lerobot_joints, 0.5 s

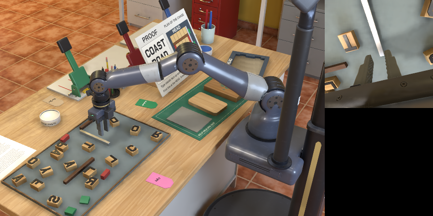R joints -37 67 32 0 80 37, 578 397 78, 0 0 -100, 1 -100 0, 24. Torso joints 445. Base. Camera -416 1470 1189, 46 -68 -57, -83 -56 0
{"j1.pos": -37.4, "j2.pos": 67.3, "j3.pos": 32.4, "j4.pos": 0.2, "j5.pos": 80.2, "j6.pos": 36.9, "grip.pos": 22, "t1.pos": 445.2, "forward.pos": 0.0, "left.pos": 0.0, "turn_left.pos": 0.0}

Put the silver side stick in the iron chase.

{"j1.pos": -37.3, "j2.pos": 67.8, "j3.pos": 32.7, "j4.pos": -0.2, "j5.pos": 79.2, "j6.pos": 36.5, "grip.pos": 22, "t1.pos": 445.2, "forward.pos": 0.0, "left.pos": 0.1, "turn_left.pos": 0.0}
